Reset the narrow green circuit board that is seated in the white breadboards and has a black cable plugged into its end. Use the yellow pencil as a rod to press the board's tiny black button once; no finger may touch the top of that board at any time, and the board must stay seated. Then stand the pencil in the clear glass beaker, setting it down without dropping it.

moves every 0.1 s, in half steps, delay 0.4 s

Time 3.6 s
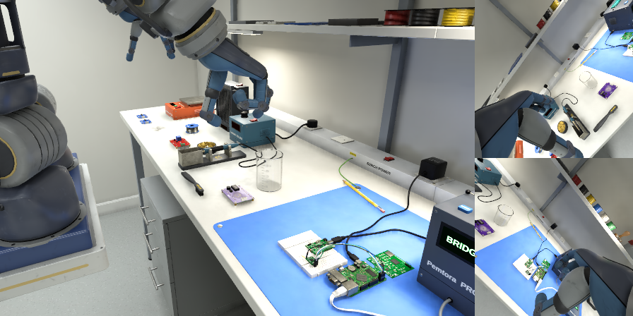C523 R502535368498600503590500543031t513509593i513568592m505537562r491534556e410456381 L447520461500600500411500454081t513510603i518411604m503411605r489410602e346463428

R573552557506504502500
R572550556506504500500t500501500
R572550556506506500500t500504500
R573550557506506500500t500503499i501496499r500500499
R574552555506504502500t501511496i502489495m500500498r500500498
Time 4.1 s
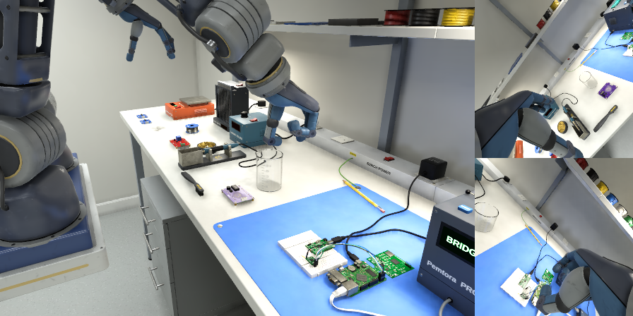C523 R523549384496600508592500539017t514518591i514558592m505537562r491534556e432460382 L448520461500600500411500454081t513510603i518411604m503411605r489410602e346463428

R572552556506504502500t500503499i500497499m501500500r500500499
R572550556504506499500t500499500i499504501m500500501
R573550557504506499500r500500501
R572552554506506500500
R570554554506504502500
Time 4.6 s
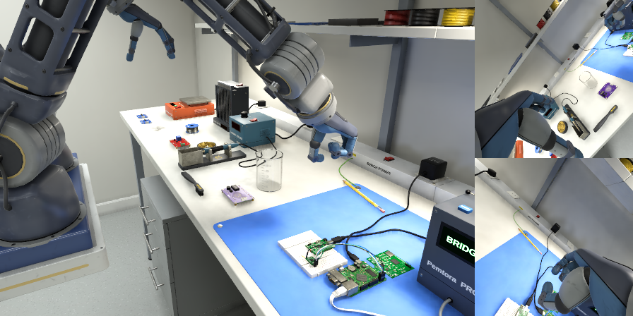C523 R543564399495599514594500535006t515525589i515550589m505537561r491534555e454470386 L448520461500600500411500454081t513510603i518411604m503411605r489410602e346463428

R568558553506504502500
R567564552504504499500
R560568546504504499500
R548566538
R537562528
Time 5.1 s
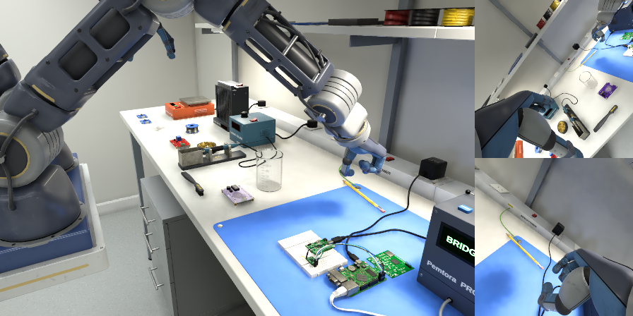C523 R563579415494598518595501530012t514522590i514557591m505536563r491534555e473486394 L448520461500600500411500454081t513510603i518411604m503411605r489410602e346463428

R525548519501502498500
R515532512
R506514506
hold
hold
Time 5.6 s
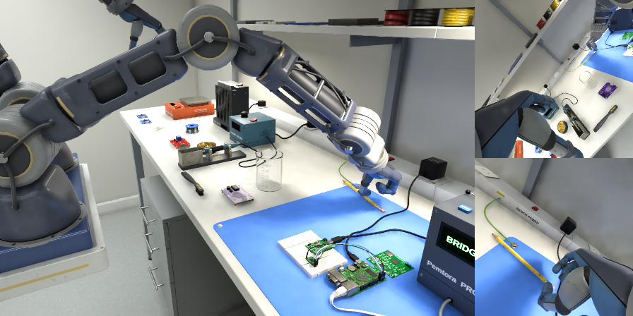C523 R577598426493598521596500528012t514522590i514557591m505537563r491534556e487508401 L448520461500600500411500454081t513510603i518411604m503411605r489410602e346463428

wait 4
R497496497
hold
hold
hold
R499508502502500501500
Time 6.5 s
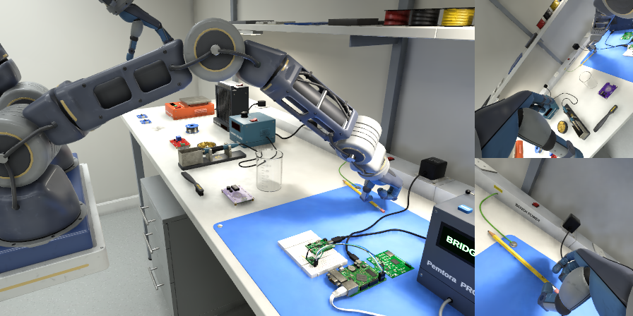C523 R579601427494598521596500528012t514522590i514557591m505537563r491534556e489513402 L448520461500600500411500454081t513510603i518411604m503411605r489410602e346463428

R501518504
R501518503
R501512503
R499510502
R497506501
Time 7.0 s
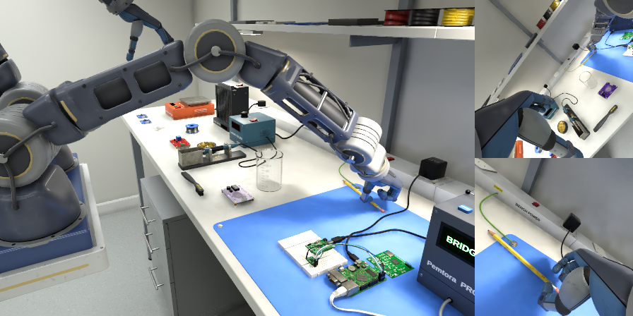C523 R579602427494597522596500528012t514522590i514557591m505537563r491534556e489513402 L448520461500600500411500454081t513510603i518411604m503411605r489410602e346463428

hold
hold
R498498499
hold
hold
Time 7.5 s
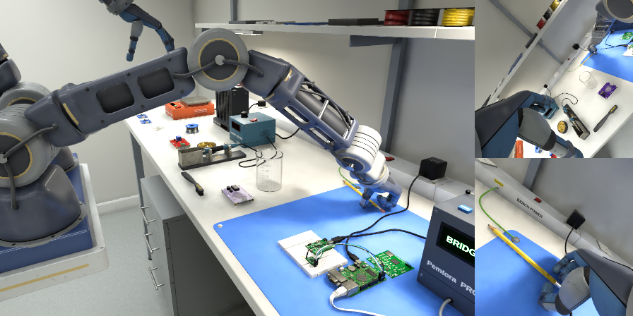C523 R579606428494597522596500528012t514522590i514557591m505537563r491534556e490516401 L448520461500600500411500454081t513510603i518411604m503411605r489410602e346463428

R498500499
hold
R498500499
hold
hold
R498500499
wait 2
R498502499t500505501i500496501
hold
Ri500495500
Rt500503500i501495500
Ri501495500
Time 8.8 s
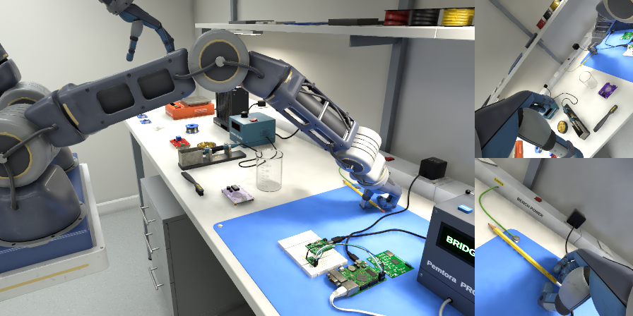C523 R580606428494597522596500528012t514522590i514557591m505536563r491534556e490517401 L447520461500600500411500454081t513510603i518411604m503411605r489410602e346463428

Rt500502500i501495500
Rt500497500i501495500
Ri500495500
Ri500495500
Rt500503499i500497498
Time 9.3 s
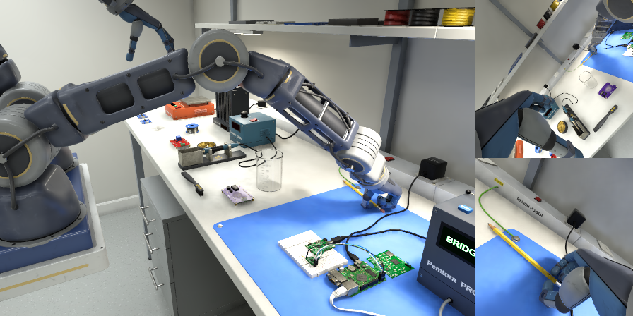C523 R580606428494597522596500528005t515526590i515551592m505536563r491534556e490517401 L447520461500600500411500454081t513510603i518411604m503411605r489410602e346463428

Rt501513495i502490493m500500498r500500498
Rt502522489i504484486m500500497
Rt503521488i504483486r500500497
Rt502520489i504482485m500500497
Rr500500498
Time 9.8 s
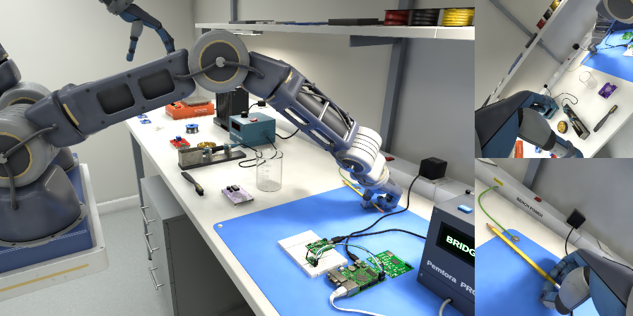C523 R580606428494597522596500528004t515524590i516544591m505536563r491534556e491517401 L448520461500600500411500454081t513510603i518411604m503411605r489410602e346463428

Rm500500497r500500498
Rr500500498
R496498499
R498488495498498499500i505481483m500500497r500501498
R500472494496494494500e492484506
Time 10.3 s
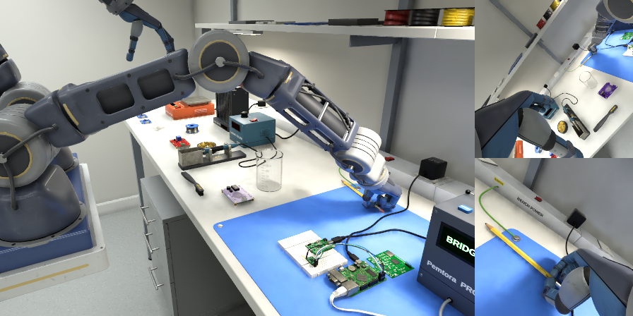C523 R580606428494597522596500528000t515530589i516543591m505537558r491534552e491517401 L447520461500600500411500454081t513510603i518411604m503411605r489410602e346463428

R501448490491492489500t502515492i504483486r500501498e487466502
R499432485488490485500t501510495i503487490m500500498r500501498e484452492
R498424474486484480500t501506497i503490492r500501498e478444478
R496428469485482476500m500501498e478444467
R495438466483482475500t501507497r500501499e478448452
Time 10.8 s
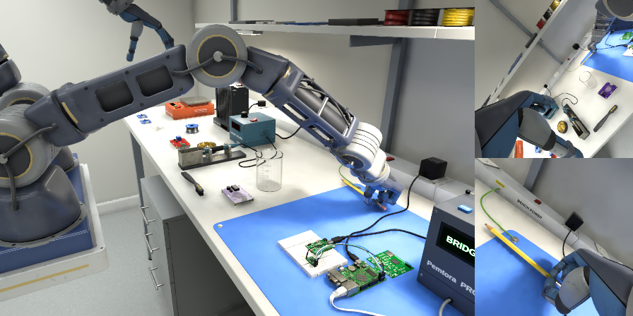C523 R580603427496598520595498530000t515530589i516543592m505537554r491535549e490515401 L448520461500600500411500454081t513510603i518411604m503411605r489410602e346463428

R490448467481480475500e481456438
R488458466481480475500e483466420
R486464468481480475500
R483466469483480475500
R481466470483480477500
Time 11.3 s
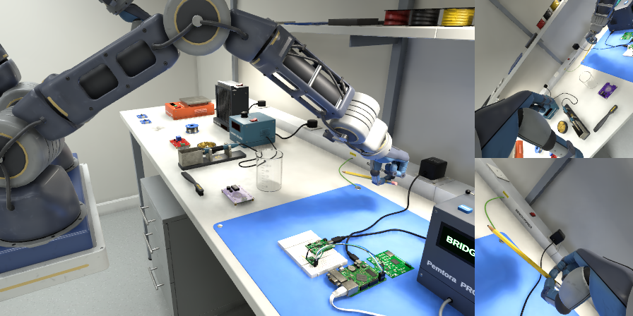C523 R580585419515599506588484546000t515529589i516543591m505538552r491536547e484500394 L447520461500600500411500454081t513510603i518411604m503411605r489410602e346463428

R479464474483480475500
R477464475484480473500
R475466474482480473500
R472466478481480475500
R470468477483480475500
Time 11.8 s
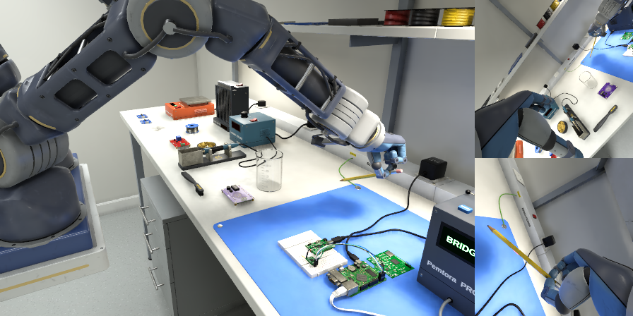C523 R577575410537593494573475564000t515529589i516543591m505538552r491536547e479496367 L447520461500600500411500454081t513510603i518411604m503411605r489410602e346463428

R469472474483480475500
R466474476483480475500
R464472477483480475500
R460474476481480475500
R458478475481480475500
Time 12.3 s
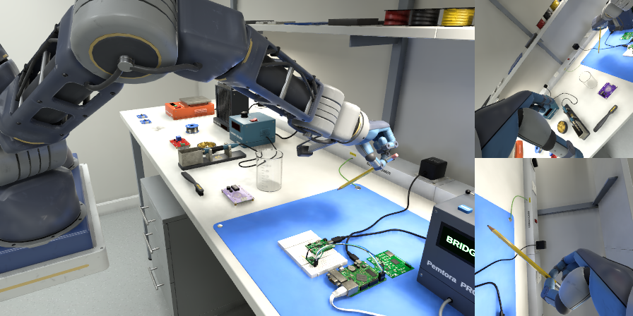C523 R571566403560579488552472580000t515529589i516543591m505538552r491536547e472500343 L448520461500600500411500454081t513510603i518411604m503411605r489410602e346463428

R457480477483480475500
R457482477483480475500
R455488478482480473500
R454494480482482473500
R455504483483482475500
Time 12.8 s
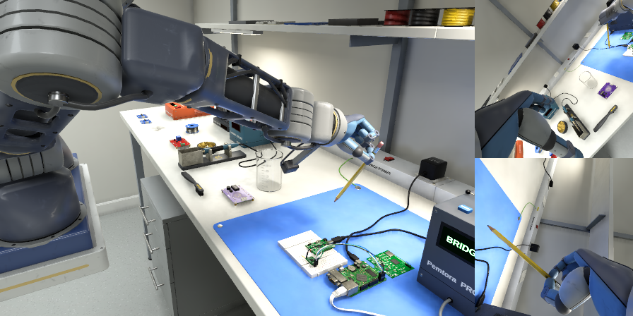C523 R561559396579560489530477593000t515529589i516543591m505538552r491536547e463503328 L448520461500600500411500454081t513510603i518411604m503411605r489410602e346463428

R456514485483480475500
R461524491483482477500
R466532499486484480500
R474530502488488485500
R481522500493492489500
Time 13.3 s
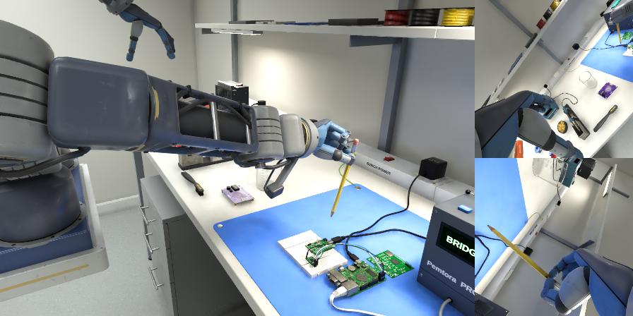C523 R550557391593537497508489599000t515529589i516543591m505538552r491536547e452512314 L448520461500600500411500454081t513510603i518411604m503411605r489410602e346463428

R489510501496496494500
hold
hold
hold
hold
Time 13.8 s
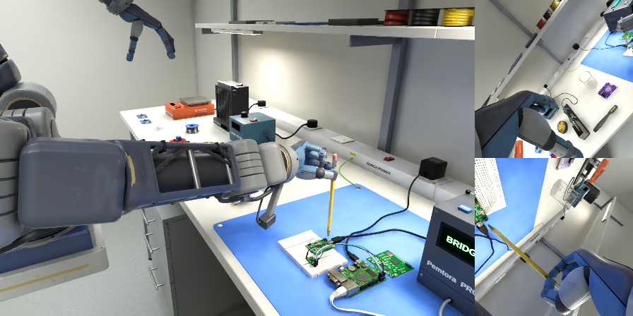C523 R543564391597523505495500600000t515529589i516543591m505538552r491536547e447526306 L448520461500600500411500454081t513510603i518411604m503411605r489410602e346463428

R497498501
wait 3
R495500502
R491500501
hold
R496498501
hold
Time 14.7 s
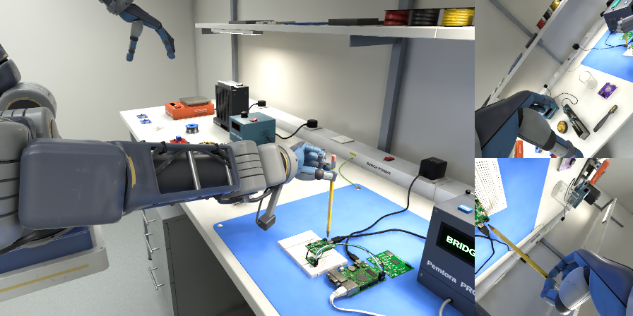C523 R543564391597523505495500600000t515529590i516543591m505538552r491536547e447526306 L448520461500600500411500454081t513510603i518411604m503411605r489410602e346463428

hold
R496500499
R496502499e498516495
R497504501e501518496
R497504501e503510499
Re502504501
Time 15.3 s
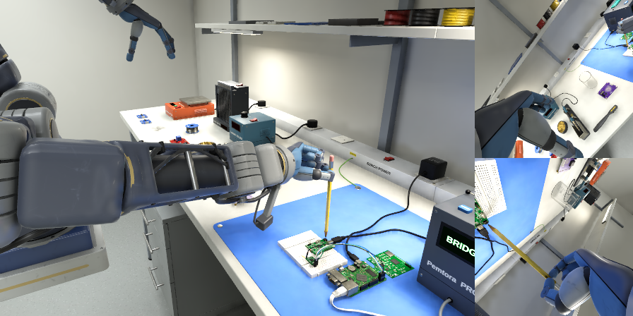C523 R542565391597523504495500600000t515529590i516543591m505538552r491536547e447526306 L448520461500600500411500454081t513510603i518411604m503411605r489410602e346463428

R498502499
R498502499
R498504499
Rt500510496i503488490m500500501
R498504499t501512495i503486488
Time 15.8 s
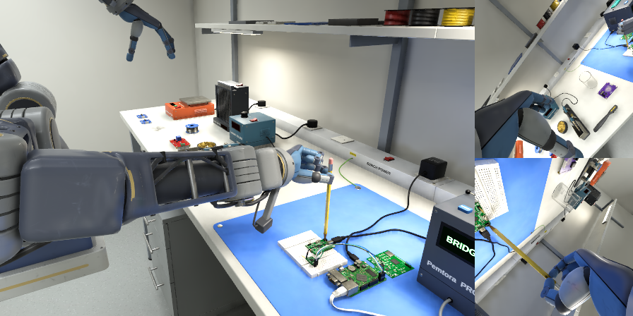C523 R542566391597523505495500600000t515529590i516543591m505538552r491536547e447528305 L448520461500600500411500454081t513510603i518411604m503411605r489410602e346463428

Rt502514493i504484486
Rt503516492i505483484
Rt503518490i505481482
Rt503519489i505481481
hold
R497494501
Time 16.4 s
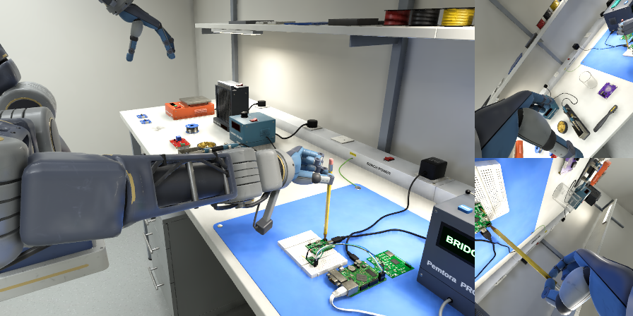C523 R542567391597523504495500600000t514529589i516543591m505538553r491536547e447529305 L447520461500600500411500454081t513510603i518411604m503411605r489410602e346463428

R497484501
R497464503501498498500
R494446511500494500500t503515492i504483484m500500499
R488436530500488500500t502511495i503486488m500501499r500501499
R481430550500480500500t502507498i503489491
R475438566500476500500
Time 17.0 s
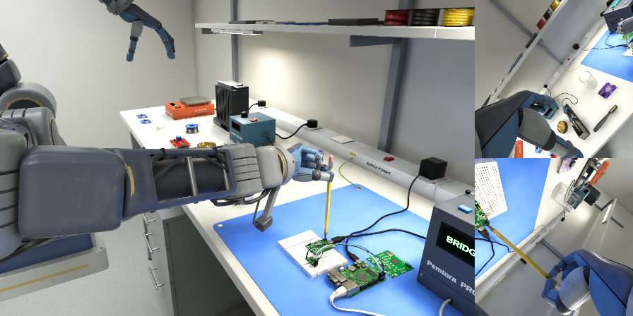C523 R542564391597523505495500600000t514529589i516543591m505538553r491536547e447528305 L448520461500600500411500454081t513510603i518411604m503411605r489410602e346463428

R472448575497476501500
R471462583497478501500t501508497r500499501
R471472585500480500500
R468480586500480500500
R468486588500480500500
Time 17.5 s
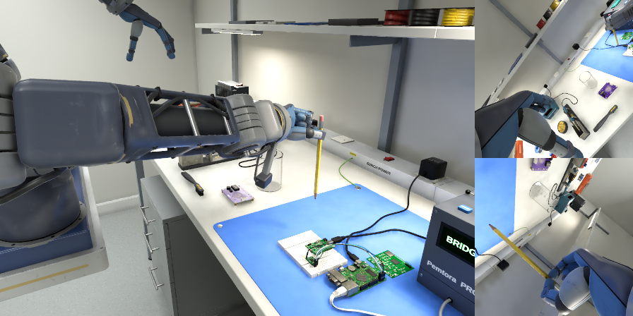C523 R538548404595523520479500598000t515528590i516542591m505538552r491537546e447517309 L448520461500600500411500454081t513510603i518411604m503411605r489410602e346463428

R468488588500482500500
R468488588500482500500
R468488588500482500500i502491492m500499501
R468490586499484502500
R471500579497486501500
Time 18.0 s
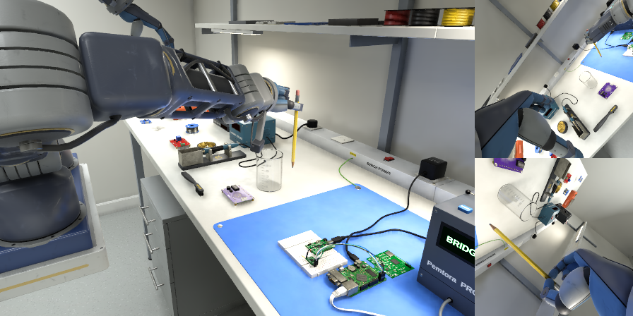C523 R530542428590524537461501592000t515528590i516542591m505539552r491536547e457510318 L448520461500600500411500454081t513510603i518411604m503411605r489410602e346463428

R475508566498488499500
R481512549500492500500
R486510533502494501500e525516519
R492506516e514514507
Re504506501
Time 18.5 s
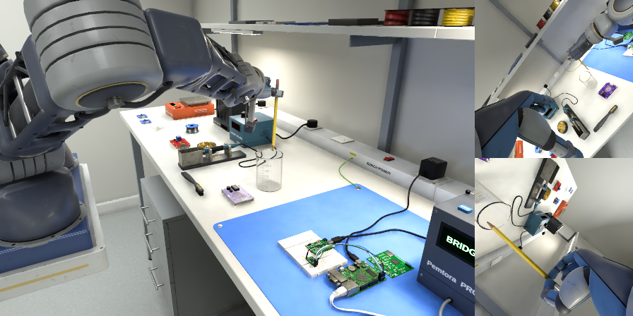C523 R522541452583525550448502585000t515528590i517542591m505538553r491536547e468505332 L448520461500600500411500454081t513510603i518411604m503411605r489410602e346463428

R496498499
hold
hold
hold
hold
hold
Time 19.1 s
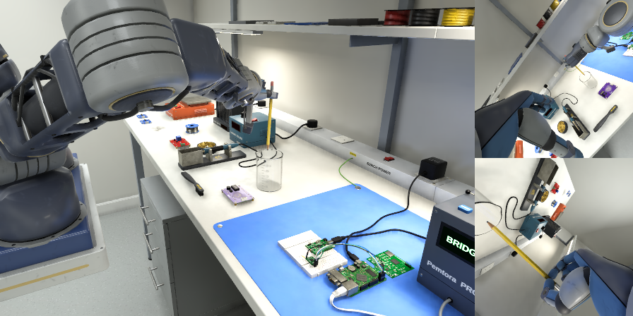C523 R519543458581525553445501583000t515528590i517542591m505538553r491536547e473507337 L448520461500600500411500454081t513510603i518411604m503411605r489410602e346463428

hold
R500510500
R506522502499500502500
R509534505497502508500
R512540508494502511500
R515544512491500514500
R515544512489500520500
R514542509487500521500t502509496i502491493
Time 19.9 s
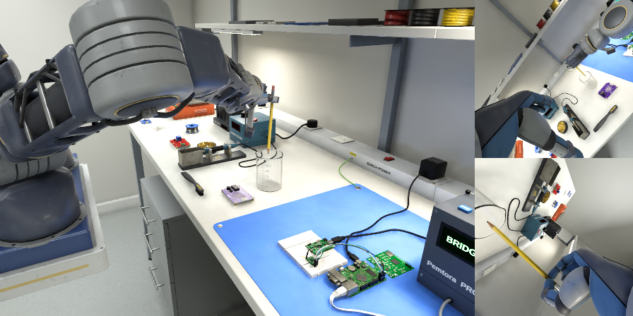C523 R521547458581527553445501584000t515528590i517542591m505538553r491536547e475509337 L448520461500600500411500454081t513510603i518411604m503411605r489410602e346463428

R514540509487500521500
R513542511487500521500
R513544511487500521500
R512542508487502519500
R507536504490502516500
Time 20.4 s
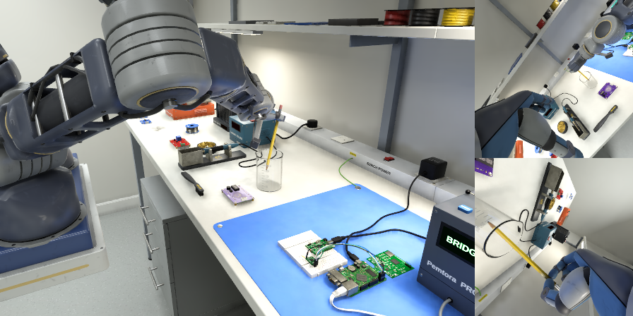C523 R525560461575544549445500584000t515528590i516542591m505538553r491536547e479509345 L448520461500600500411500454081t513510603i518411604m503411605r489410602e346463428

R503526503493500508500
R500520500496500505500
R497512501
R498508499499500502500
hold
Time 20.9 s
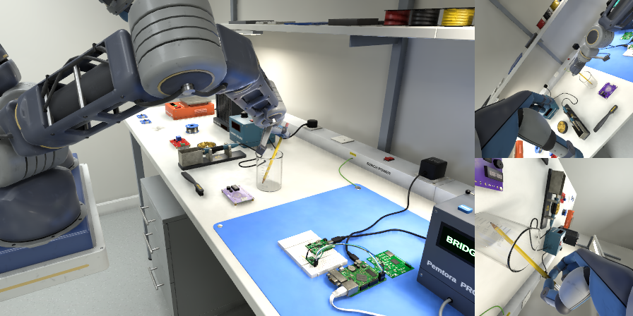C523 R528572463566561543446500584000t515528590i516542591m505538553r491536547e483507354 L448520461500600500411500454081t513510603i518411604m503411605r489410602e346463428

hold
hold
Rt501505498i501495497
Rt501500500i500499500
Rt500498500i500502500
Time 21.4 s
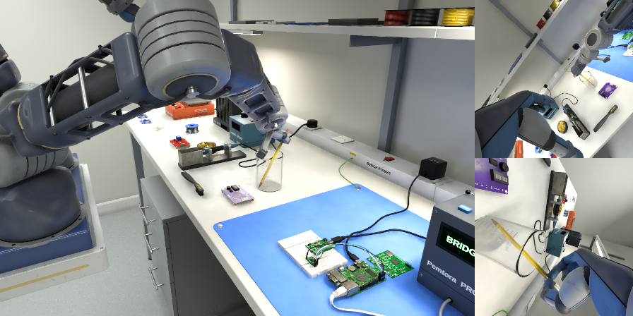C523 R528575463565563542446500584000t515528590i516542590m505538553r491536547e484508356 L447520461500600500411500454081t513510603i518411604m503411605r489410602e346463428

Rt500496500i500504500
Rt499490500i498515500m500500502r500499502
Rt498482502i497524500m500500505r500499504
Rt497486501i497520500r500499504
Rt498493500m500500505r500499505
Rm500500505r500499504
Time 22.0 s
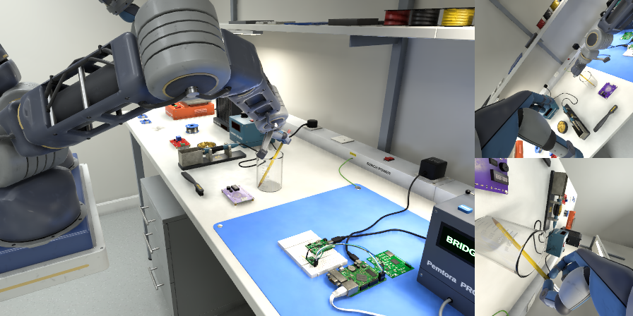C523 R528575463565563542446500584004t515525590i516545591m505538553r491536547e484508356 L448520461500600500411500454081t513510603i518411604m503411605r489410602e346463428

Rt500500499m500499504r500499504
R496496499
R493492496m500500501
R488486492m500500501
R482478490
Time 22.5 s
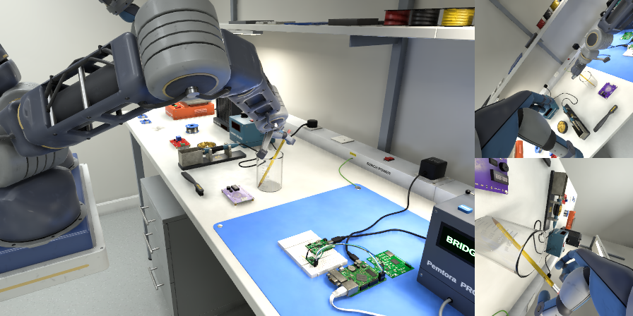C523 R528575463565563542446500584029t513511591i513568591m505537560r491534554e484508356 L448520461500600500411500454081t513510603i518411604m503411605r489410602e346463428

R475466485
R467454480
R460446476
R455438472
R455438472
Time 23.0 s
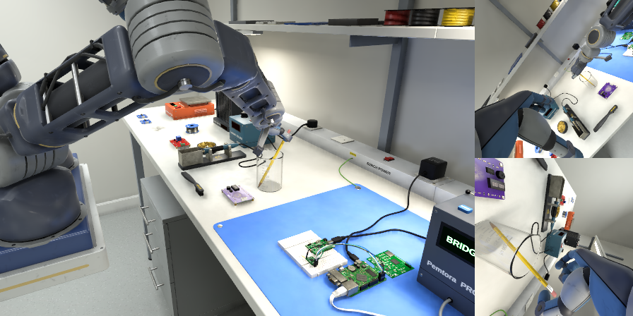C523 R525572462565563542446500584029t513511591i513568591m505537562r491534555e482506354 L448520461500600500411500454081t513510603i518411604m503411605r489410602e346463428

R459446473
R467456478
R474466485
R482478492
hold
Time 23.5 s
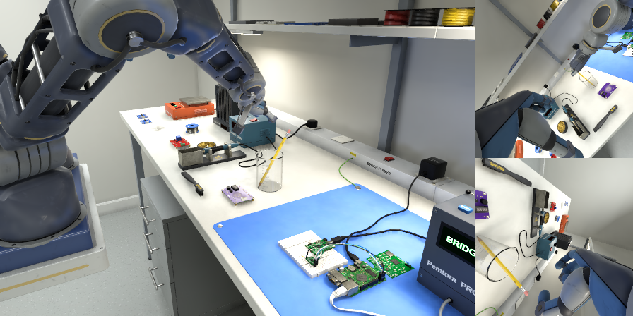C523 R515557455565563542446500584029t513511591i513568591m505537562r491534555e470494347 L448520461500600500411500454081t513510603i518411604m503411605r489410602e346463428

R498496499
hold
hold
hold
hold
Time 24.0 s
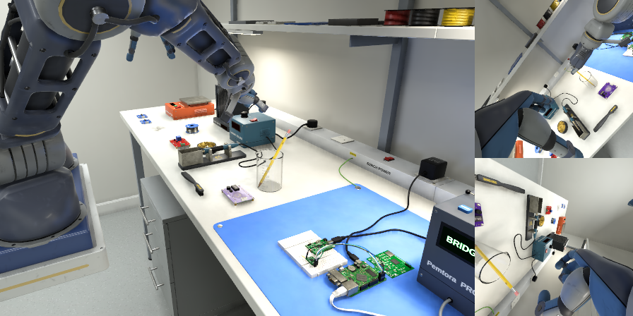C523 R510551452565563542446500584029t513511591i513568591m505537562r491534555e463488343 L448520461500600500411500454081t513510603i518411604m503411605r489410602e346463428

hold
hold
hold
hold
hold
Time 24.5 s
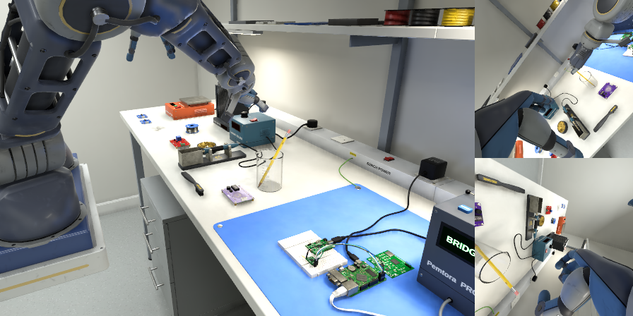C523 R510551452565563542446500584029t513511591i513568591m505537562r491534555e463489343 L448520461500600500411500454081t513510603i518411604m503411605r489410602e346463428

hold
hold
hold
hold
hold
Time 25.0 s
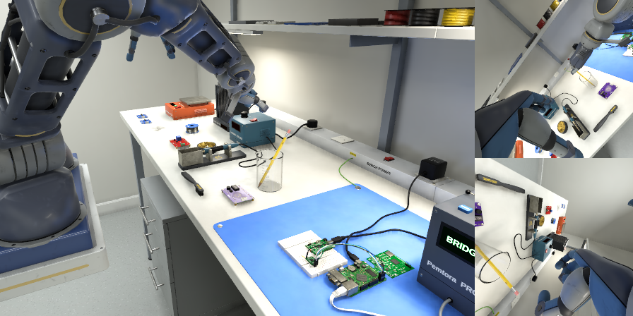C523 R510551452565563542446500584029t513511591i513568591m505537562r491534555e463489343 L448520461500600500411500454081t513510603i518411604m503411605r489410602e346463428

done
